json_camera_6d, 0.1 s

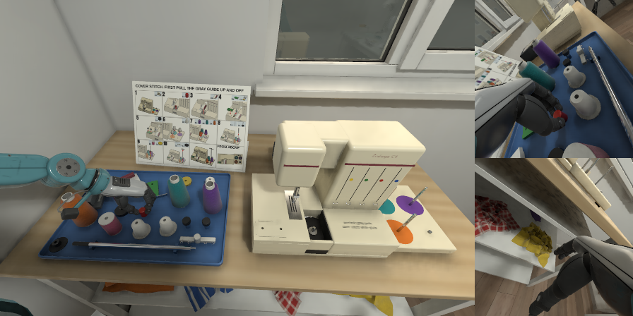R 432 476 455, 0 75 67, 38 -62 69, 96, tips 15 -12 123, 21 106 124, 4 106 125. L -279 151 591, 0 75 67, -90 29 -32, 11, tips 15 -32 124, 24 -58 126, 7 -58 126. Base. Head 22 42. Camera 1336, 0 -75 -67
{"right": {"position": [0.432, 0.476, 0.455], "rotation": [-0.927, -0.250, 0.280, 0.375, -0.618, 0.691], "gripper": 0.096, "thumb": [0.015, -0.012, 0.123], "index": [0.021, 0.106, 0.124], "middle": [0.004, 0.106, 0.125]}, "left": {"position": [-0.279, 0.151, 0.591], "rotation": [0.430, 0.600, -0.674, -0.903, 0.290, -0.318], "gripper": 0.011, "thumb": [0.015, -0.032, 0.124], "index": [0.024, -0.058, 0.126], "middle": [0.007, -0.058, 0.126]}, "base": [0.000, 0.000, 0.000], "head": [0.386, 0.730]}

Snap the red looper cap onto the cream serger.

{"right": {"position": [0.432, 0.476, 0.455], "rotation": [-0.927, -0.250, 0.280, 0.375, -0.618, 0.691], "gripper": 0.096, "thumb": [0.015, -0.012, 0.123], "index": [0.021, 0.106, 0.124], "middle": [0.004, 0.106, 0.125]}, "left": {"position": [-0.279, 0.151, 0.591], "rotation": [0.430, 0.600, -0.674, -0.903, 0.290, -0.318], "gripper": 0.000, "thumb": [0.017, -0.052, 0.117], "index": [0.022, -0.048, 0.122], "middle": [0.006, -0.048, 0.121]}, "base": [0.000, 0.000, 0.000], "head": [0.385, 0.730]}
